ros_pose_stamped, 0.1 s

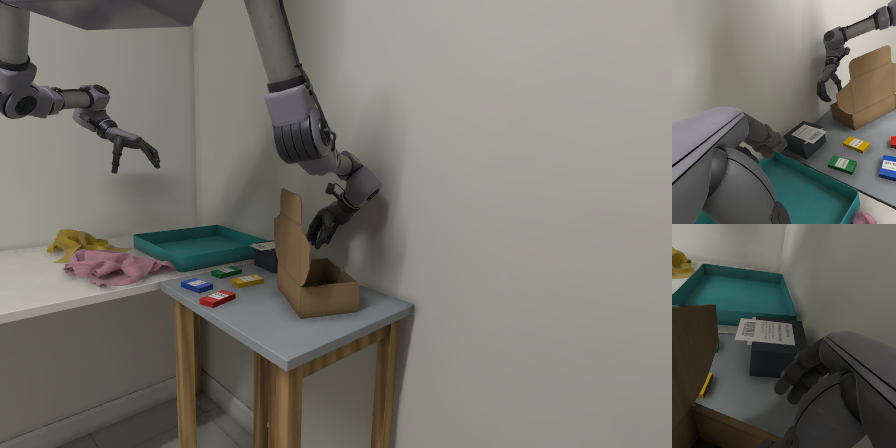R 456 -230 127, -24 34 -91, 81 59 1, 43, tips 15 18 124, 23 76 125, 5 76 125, -13 76 122, -34 77 109. L 461 361 306, -20 -34 -92, -49 85 -21, 96, tips 15 12 123, 26 -105 124, 5 -106 125, -16 -106 122, -40 -102 103. Base. Camera -602 -556 391, 95 24 -19, 25 -97 4
right_pose: {position: {x: 0.4560, y: -0.2304, z: 0.1271}, orientation: {x: -0.441, y: -0.872, z: -0.098, w: 0.188}}
right_gripper: {position: 0.0435}
right_thumb: {thumb_x: 0.0149, thumb_y: 0.0175, thumb_z: 0.1244}
right_index: {index_x: 0.0231, index_y: 0.0761, index_z: 0.1254}
right_middle: {middle_x: 0.0050, middle_y: 0.0759, middle_z: 0.1252}
right_ring: {ring_x: -0.0134, ring_y: 0.0764, ring_z: 0.1218}
right_little: {little_x: -0.0344, little_y: 0.0773, little_z: 0.1093}
left_pose: {position: {x: 0.4610, y: 0.3611, z: 0.3058}, orientation: {x: 0.237, y: -0.950, z: 0.145, w: 0.140}}
left_gripper: {position: 0.0960}
left_thumb: {thumb_x: 0.0150, thumb_y: 0.0120, thumb_z: 0.1231}
left_index: {index_x: 0.0259, index_y: -0.1055, index_z: 0.1244}
left_middle: {middle_x: 0.0050, middle_y: -0.1062, middle_z: 0.1253}
left_ring: {ring_x: -0.0161, ring_y: -0.1064, ring_z: 0.1217}
left_little: {little_x: -0.0397, little_y: -0.1021, little_z: 0.1032}
base: {forward: 0.0000, left: 0.0000, turn_left: 0.000}

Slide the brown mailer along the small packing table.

right_pose: {position: {x: 0.4558, y: -0.2300, z: 0.1154}, orientation: {x: -0.444, y: -0.872, z: -0.096, w: 0.184}}
right_gripper: {position: 0.0437}
right_thumb: {thumb_x: 0.0147, thumb_y: 0.0178, thumb_z: 0.1245}
right_index: {index_x: 0.0229, index_y: 0.0764, index_z: 0.1253}
right_middle: {middle_x: 0.0050, middle_y: 0.0762, middle_z: 0.1249}
right_ring: {ring_x: -0.0136, ring_y: 0.0765, ring_z: 0.1218}
right_little: {little_x: -0.0346, little_y: 0.0771, little_z: 0.1093}
left_pose: {position: {x: 0.4604, y: 0.3609, z: 0.3056}, orientation: {x: 0.236, y: -0.950, z: 0.146, w: 0.141}}
left_thumb: {thumb_x: 0.0150, thumb_y: 0.0119, thumb_z: 0.1231}
left_index: {index_x: 0.0259, index_y: -0.1054, index_z: 0.1244}
base: {forward: -0.0001, left: -0.0001, turn_left: 0.000}
